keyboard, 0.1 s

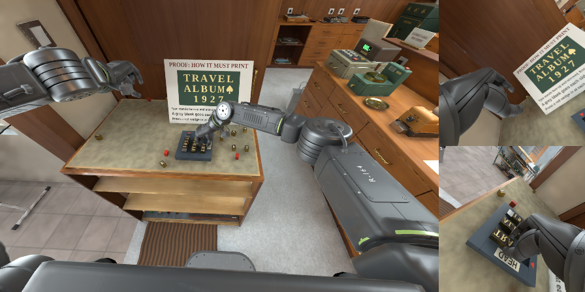R -67 489 421, -2 100 -1, -100 -2 5, 8, tips 12 25 104, 14 55 105, 5 37 52, -9 36 47, -18 36 43. L -243 225 421, 3 88 47, -4 47 -88, 20, tips 12 -17 105, 12 -61 106, 5 -37 62, -8 -34 55, -18 -33 50. Base. Camera 539, 0 76 65, 100 0 0

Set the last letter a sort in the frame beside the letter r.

R> x8 thumb 0 -7 2 index 0 6 2 L> x1
